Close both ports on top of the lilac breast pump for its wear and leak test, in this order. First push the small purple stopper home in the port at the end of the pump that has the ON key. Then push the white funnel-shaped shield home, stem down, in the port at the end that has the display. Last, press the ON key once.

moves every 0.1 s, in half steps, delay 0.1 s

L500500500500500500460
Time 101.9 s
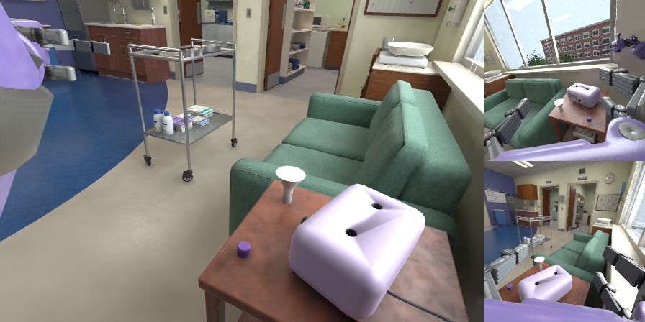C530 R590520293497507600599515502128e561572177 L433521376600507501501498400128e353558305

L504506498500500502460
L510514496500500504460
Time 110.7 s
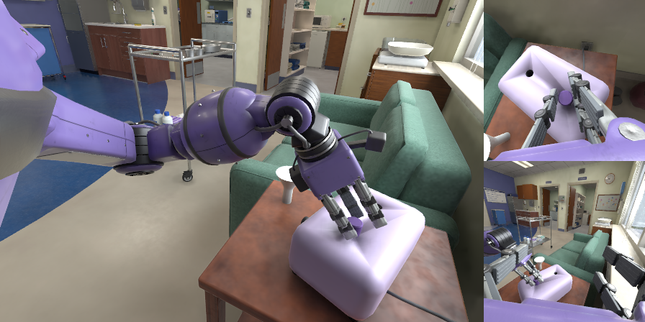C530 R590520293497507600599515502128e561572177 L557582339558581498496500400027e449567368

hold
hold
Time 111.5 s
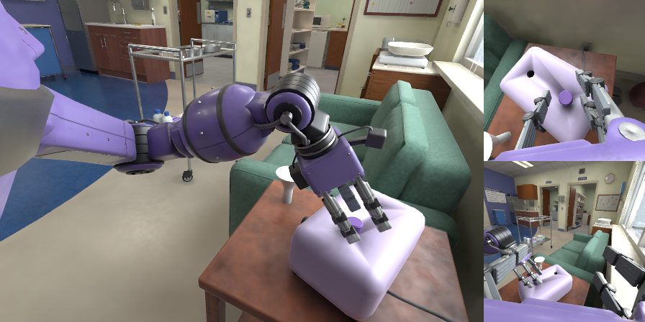C530 R590520293497507600599515502128e561572177 L557580339559581498496500400056e450566368

L479464523
L472472543500492500540
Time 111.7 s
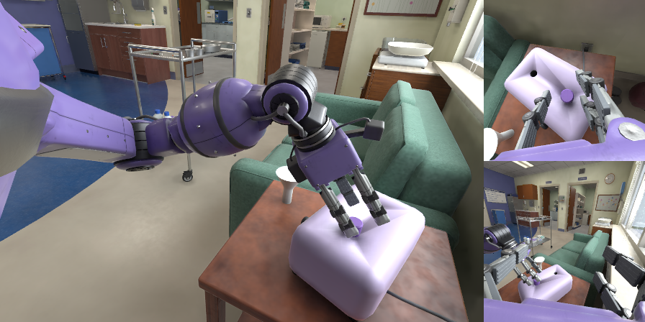C530 R590520293497507600599515502128e561572177 L555576341559581498496500400056e448563370

L472492565502480498540
L473512581502474496540
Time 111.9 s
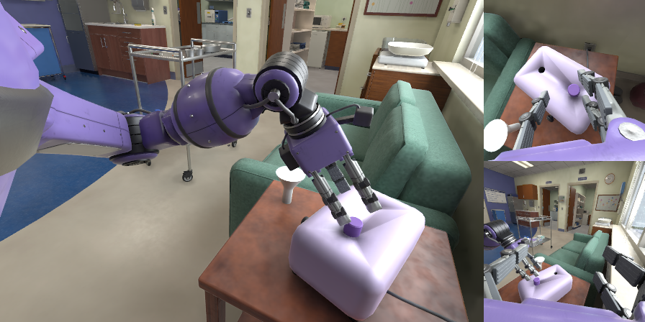C530 R590519293497507600599515502128e561572177 L551574348559581502503500400080e443562371

L473520593500472494528
L471524597500472494500
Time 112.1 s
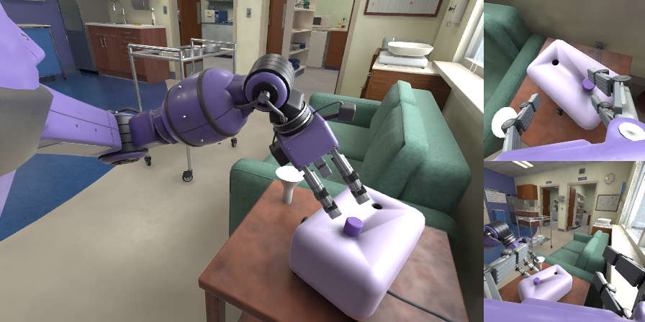C530 R590520293497507600599515502128e561572177 L548576358560579509514500401096e436562371

L468524599502472496500
L469522597502472496500
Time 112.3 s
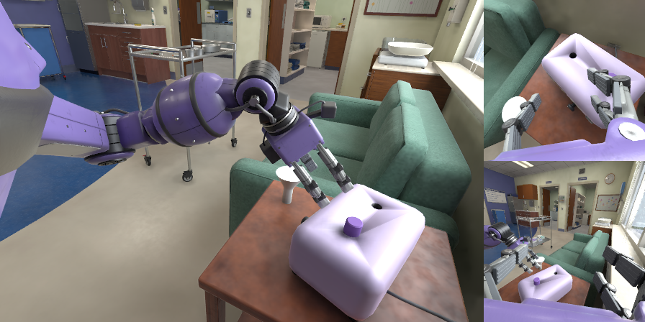C530 R590520293497507600599515502128e561572177 L545579369560578515524500403101e430563371

L471522597502474494500
L471522595502474494500
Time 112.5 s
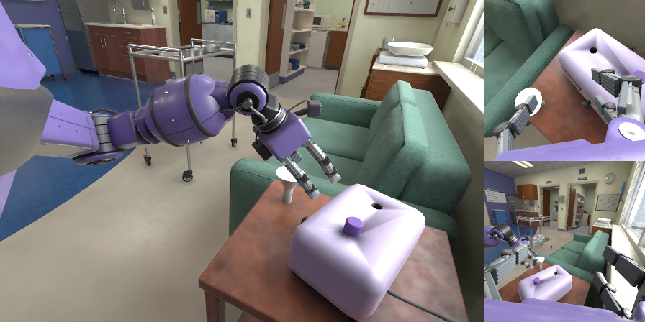C530 R590520293497507600599515502128e561572177 L541581380560577522534500406108e425563370

L471520589502474496500
L475518577502478496500
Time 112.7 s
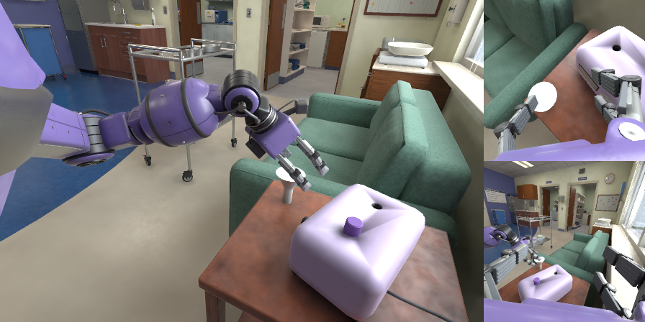C530 R590520293497507600599515502128e561572177 L538584390559576528543500410108e421563369

L480514561502482498500
L484510545502486498500
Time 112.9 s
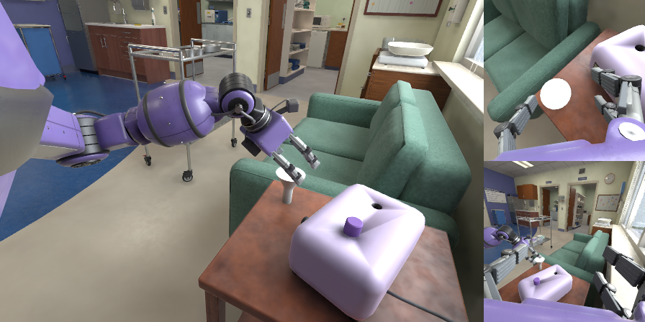C530 R590520293497507600599515502128e561572177 L535585397558575532549500413108e419563369

L491506528502492498500
L496504514502496500500
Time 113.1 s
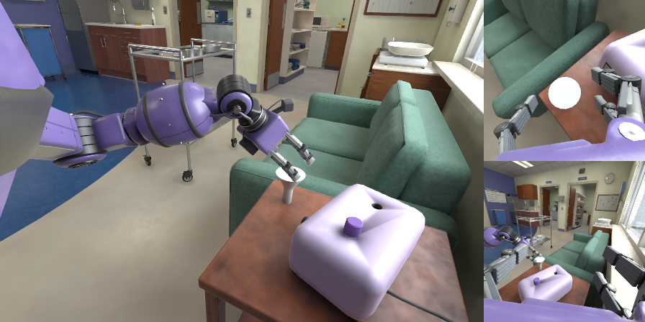C530 R590520293497507600599515502128e561572177 L534586400557574534552500414108e418563369

hold
L500500502
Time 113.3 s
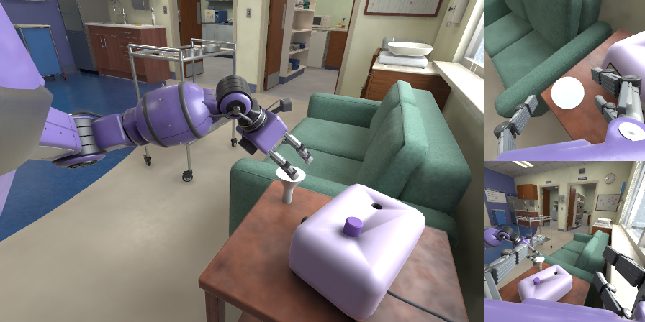C530 R590520293497507600599515502128e561572177 L534586401557574535552500415108e418563369

hold
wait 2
L506510502
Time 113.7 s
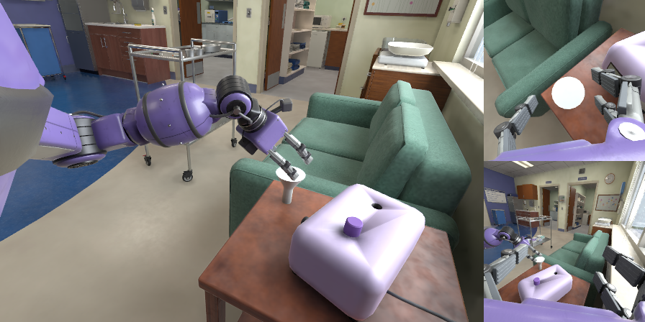C530 R590520293497507600599515502128e561572177 L534586401557574535552500415108e418563369

L510522504
L516538509
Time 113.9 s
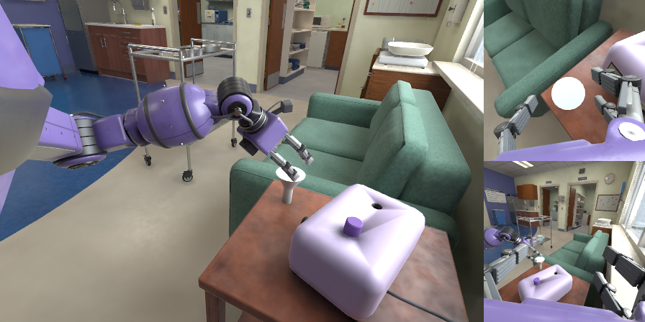C530 R590520293497507600599515502128e561572177 L535588402557574535552500415108e419564368

L520550511
L522550511
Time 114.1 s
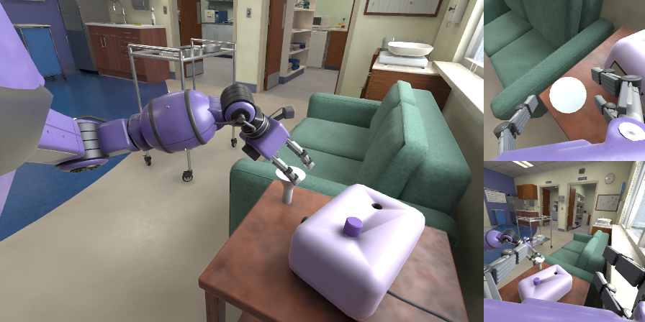C530 R590520293497507600599515502128e561572177 L537594403557575535552500415108e421566367

L518544511500500500460
L512530508500500498460
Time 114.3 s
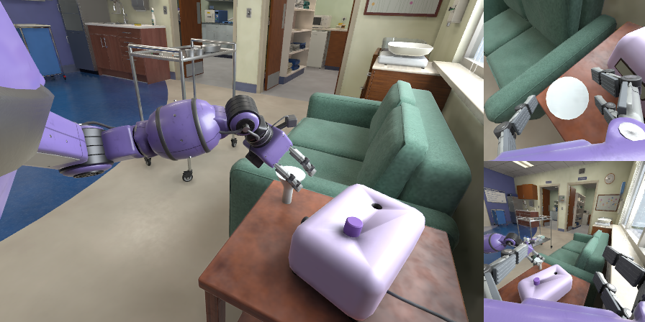C530 R590520293497507600599515502128e561572177 L539599404557575535552500415108e423568366

L508518504500500498460
hold
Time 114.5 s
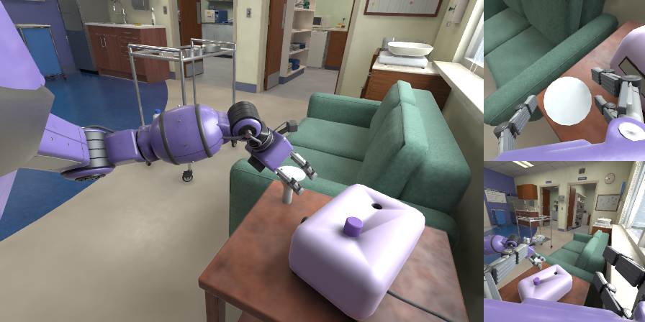C530 R590520293497507600599515502128e561572177 L540601405557574535552500415108e423569365

L500502500
L500500500500500500460
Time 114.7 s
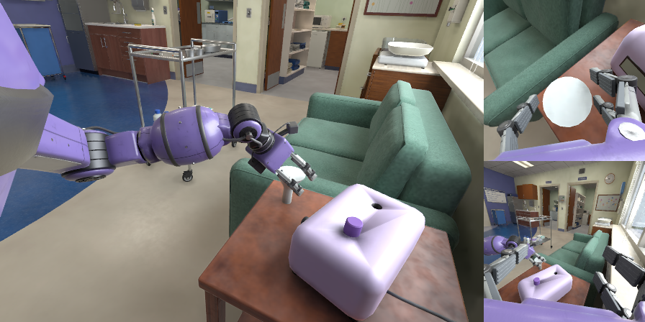C530 R590520293497507600599515502128e561572177 L540601405557574535552500415089e423569365

L500500500500500500460
L500500500500500500490
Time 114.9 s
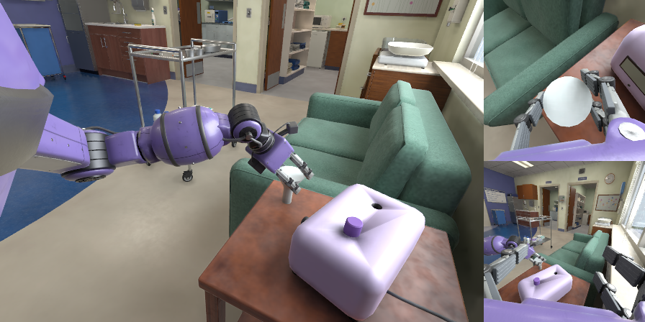C530 R590520293497507600599515502128e561572177 L540601405557574535552500415073e424569365

L500500500500500500490
L500500500500500500490
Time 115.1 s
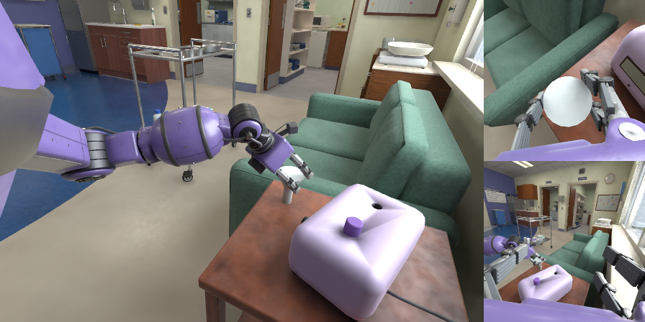C530 R590520293497507600599515502128e561572177 L540601405557574535552500415072e423570365

hold
hold
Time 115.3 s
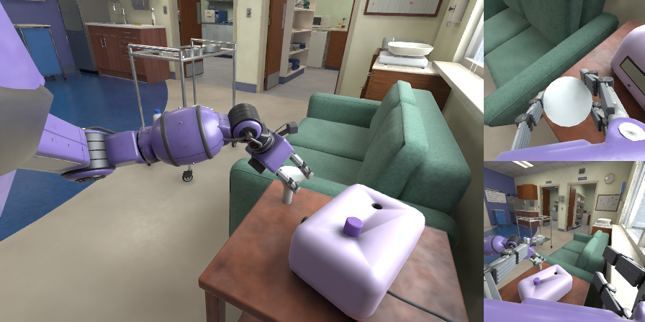C530 R590520293497507600599515502128e561572177 L540601405557574535552500415072e423570365

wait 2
L500490500
L502474498
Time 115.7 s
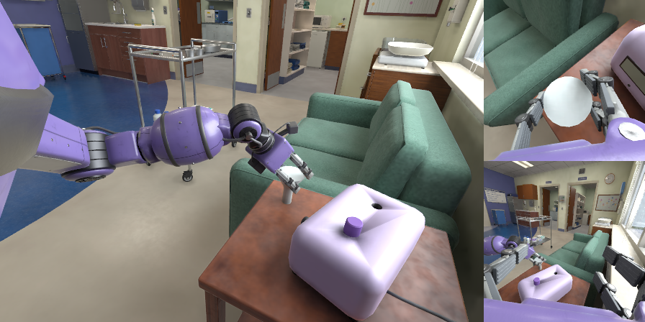C530 R590520293497507600599515502128e561572177 L540601405557574535552500415072e423569365

L506452492500502500500
L515434483500506502500
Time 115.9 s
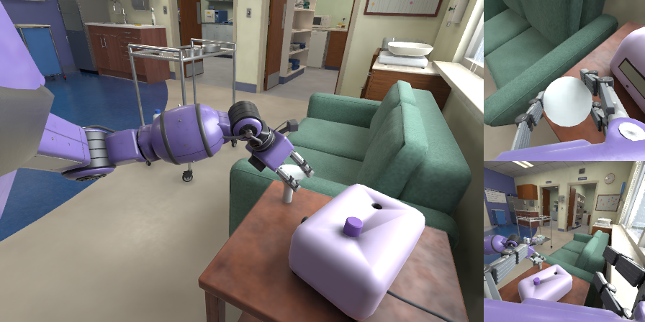C530 R590520293497507600599515502128e561572177 L540598404557574535552500415072e424568367

L527420471500514502500
L538414457500520500500
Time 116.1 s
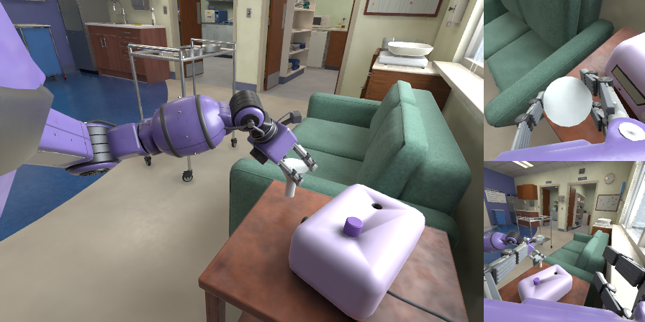C530 R590520293497507600599515502128e561572177 L543590402558574533549500413072e427564370

L544414450498522500500
L548418446498524500500
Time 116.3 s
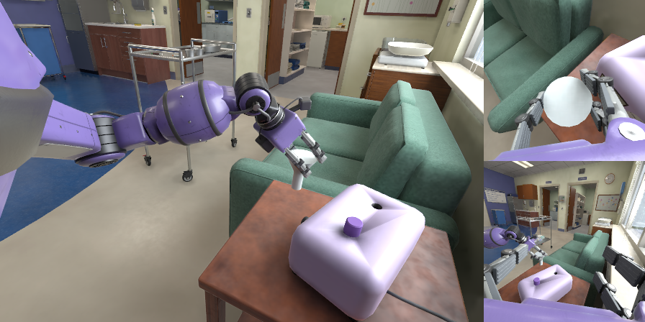C530 R590520293497507600599515502128e561572177 L547580397561574528542500409072e432561372

L554430440500524500500
L560444432500524500500
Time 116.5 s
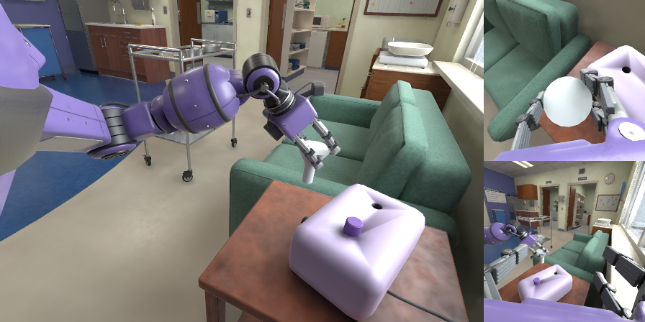C530 R590520293497507600599515502128e561572177 L553571391563575522534500406072e438557374

L567458426500524500500
L569472424500524498500
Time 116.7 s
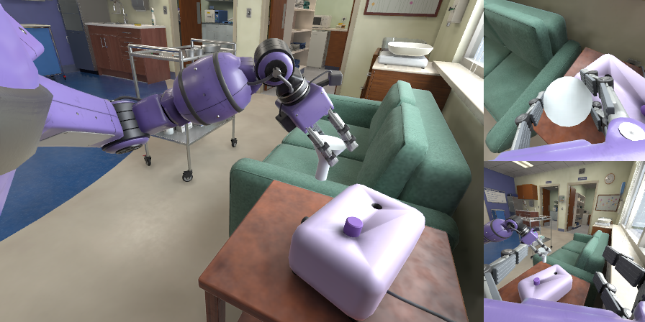C530 R590520293497507600599515502128e561572177 L560565383564575517525500403072e446555375

L569488422500522498500
L565496426500520500500
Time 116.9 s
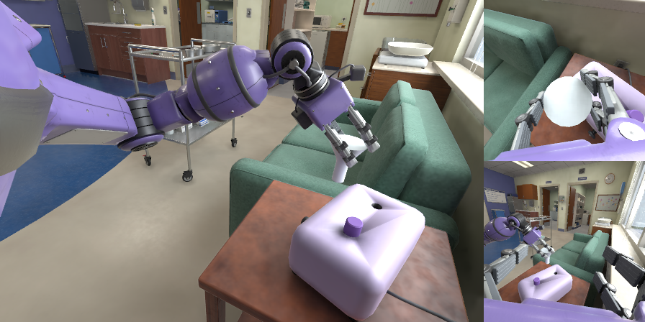C530 R590520293497507600599515502128e561572177 L568563375566574511516500401072e454555374

R500500500 L554498440500518500500
L542498453498514500500
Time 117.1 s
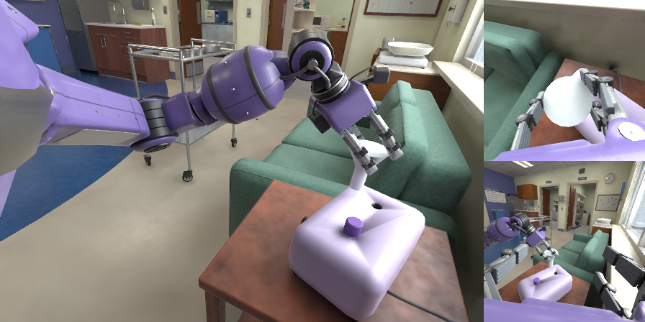C530 R590520293497507600599515502128e561572177 L575563367566575506509501400072e460555372

L527500469498508498500
L517500481500504498500
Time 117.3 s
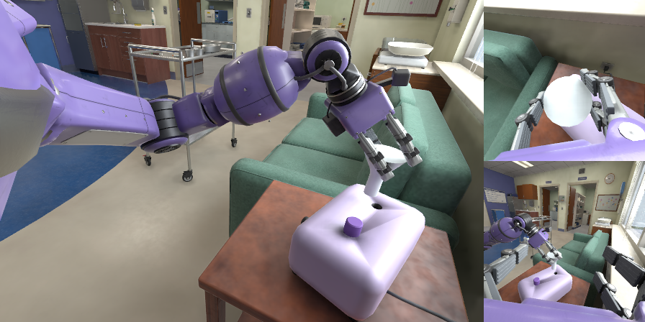C530 R590520293497507600599515502128e561572177 L579563362566575503504500400072e464555371

L506500492500502500500
L502498498
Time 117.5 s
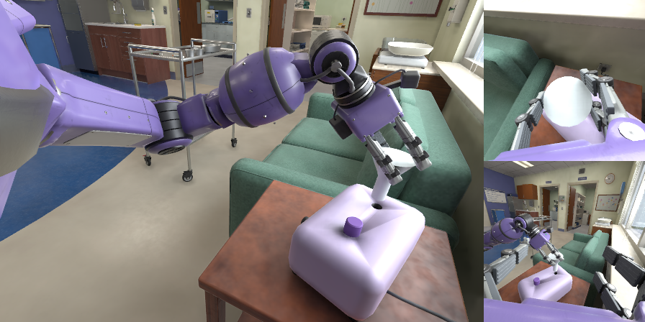C530 R590520293497507600599515502128e561572177 L580563361567574502503500400072e465555371

hold
hold
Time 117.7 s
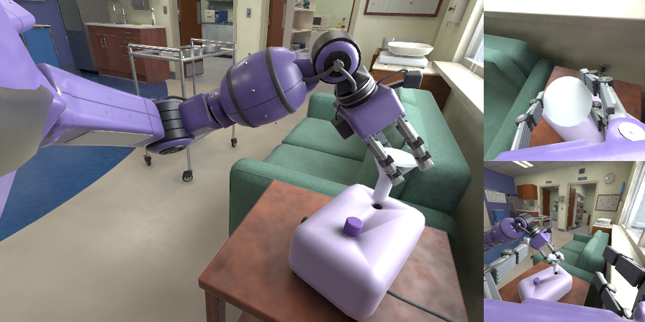C530 R590520293497507600599515502128e561572177 L580563361567575502503500400072e465555371

hold
L500510500500500498500
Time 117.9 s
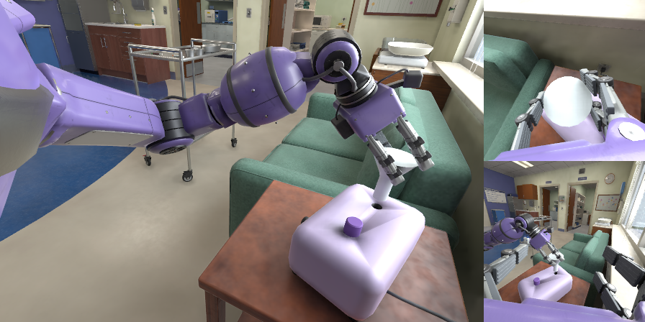C530 R590520293497507600599515502128e561572177 L580563361567575502503500400072e465555371

L500520498502500496500
L500526498
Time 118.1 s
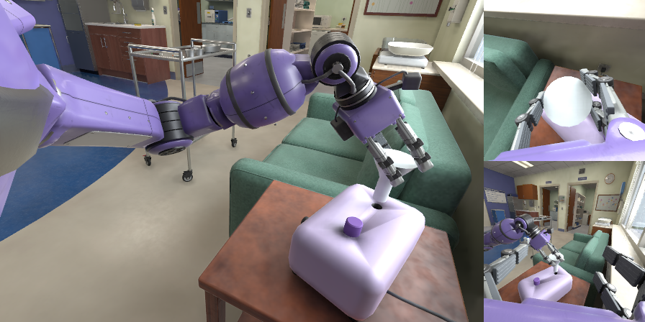C530 R590520293497507600599515502128e561572177 L580565361568574502503501400072e464556371

L500528500
L500534500
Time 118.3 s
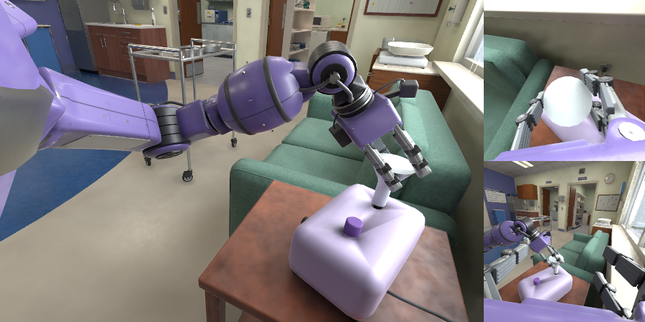C530 R590520293497507600599515502128e561572177 L581568361568573503503501400072e463558370

L500538500
L500544500
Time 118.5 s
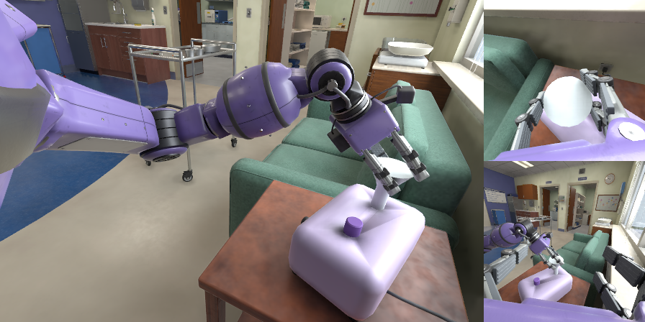C530 R589519293497507600599515502128e561572177 L580569361569572503503501400072e462559370

L500554500
L500556500
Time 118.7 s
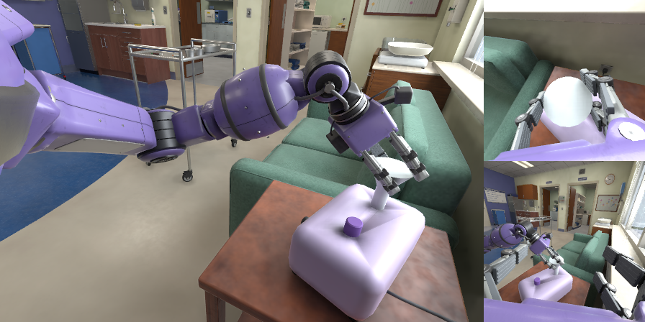C530 R589519293497507600599515502128e561572177 L580569361571571502502501400072e461560369

hold
hold
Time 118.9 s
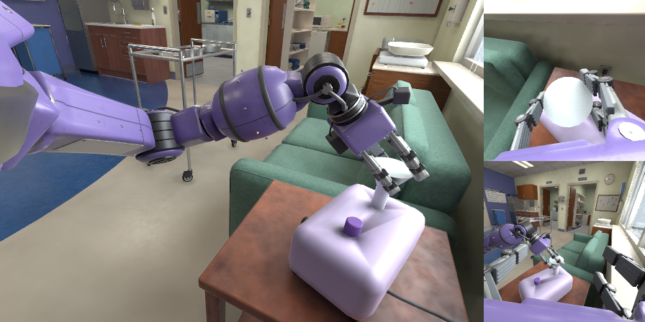C530 R589519293497507600599515502128e561572177 L581569361571570502502500400072e461560369

L498546500
L498536500
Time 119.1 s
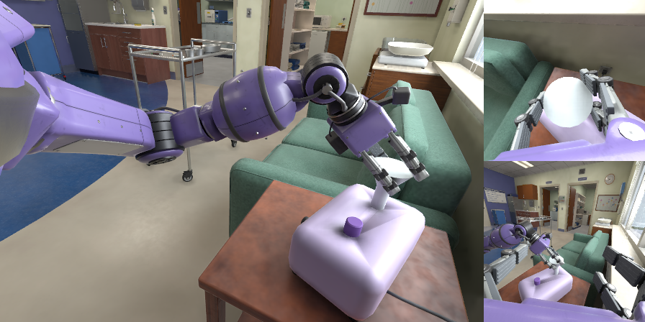C530 R589519293497507600599515502128e561572177 L581569361571570502502500400072e460560369

L500520500
L500506500
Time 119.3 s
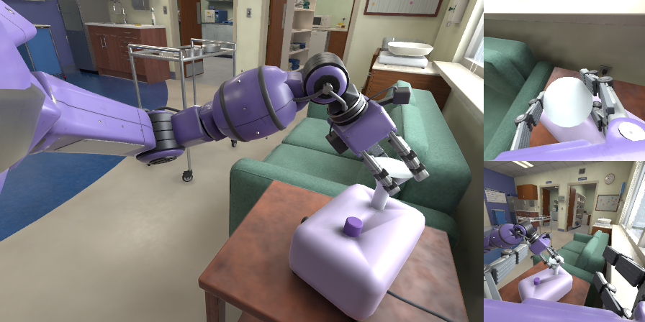C530 R590519293497507600599515502128e561572177 L580569361571571502503500400072e461560370

L500500500
L500494500
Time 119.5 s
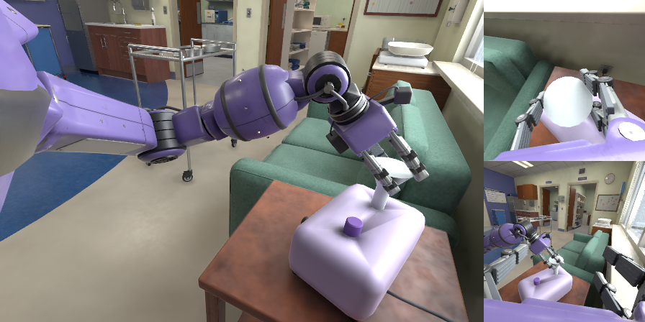C530 R590520293497507600599515502128e561572177 L580569361570571503503501400071e461559370

hold
hold
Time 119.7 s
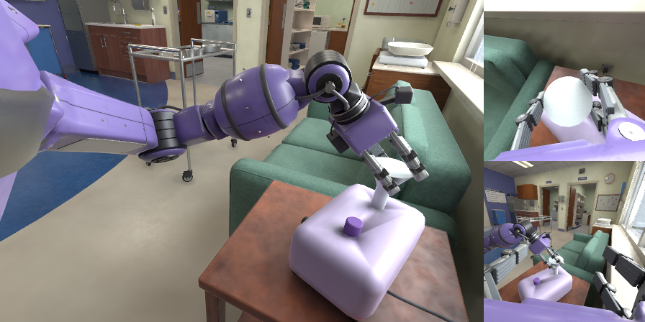C530 R590519293497507600599515502128e561572177 L580569361570572503503501400071e461559370

L500494500498502504540
L500494500498502504540
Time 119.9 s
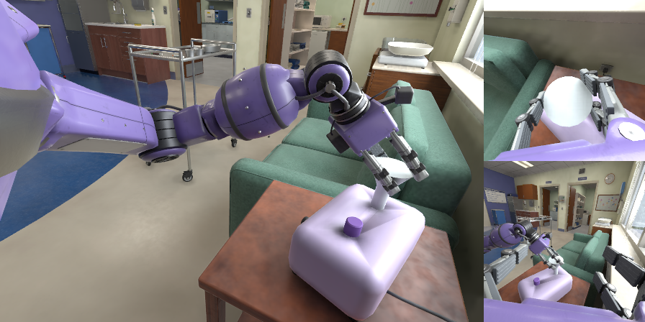C530 R590519293497507600599515502128e561572177 L580569361570572503503501400071e461559370

L500494500500500504540
L500494500498500504540
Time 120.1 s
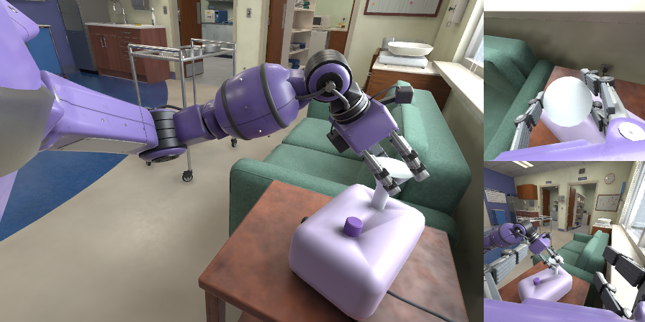C530 R590519293497507600599515502128e561572177 L580568361569572503503501400087e462558370

hold
hold
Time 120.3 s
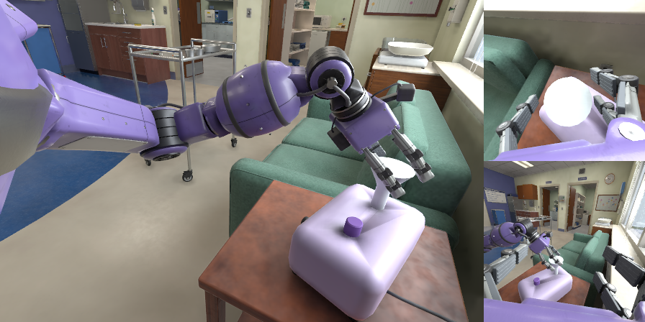C530 R590519293497507600599515502128e561572177 L580568361569573502503500400113e462558370

hold
hold
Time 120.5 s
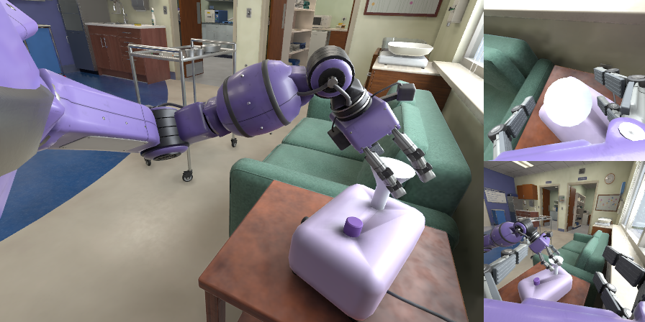C530 R590520293497507600599515502128e561572177 L580568361568573502503500400115e462558370

L498496500
L492488500
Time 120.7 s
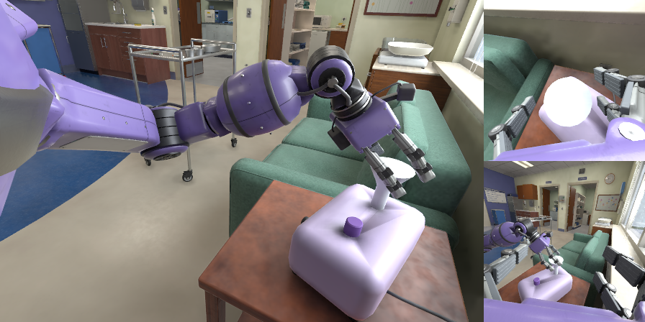C530 R590520293497507600599515502128e561572177 L580567361568573502503500400115e462558370

L480470499
L466448501
